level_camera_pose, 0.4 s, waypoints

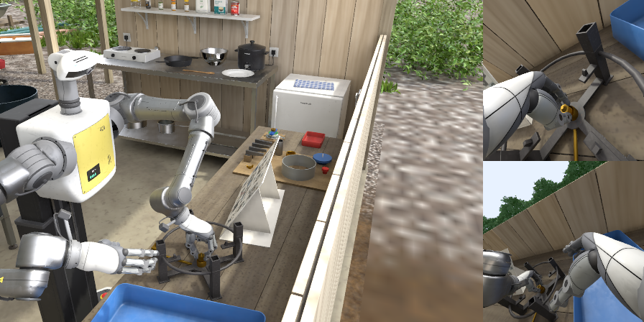R -260 682 829, 39 50 78, 90 0 -44, 104, tips 9 -10 133, 25 112 135, 7 113 135, -11 113 131. L -109 875 1041, 0 100 0, -100 0 -3, 13, tips 16 -36 134, 26 -66 135, 6 -64 135, -11 -45 62. Base. Camera 933, 1 45 89, 100 -3 0
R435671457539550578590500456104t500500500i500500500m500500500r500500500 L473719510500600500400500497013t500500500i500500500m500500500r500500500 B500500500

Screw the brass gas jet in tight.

L473719510499600500430499571000t501480493i498511496m501508496r500498499
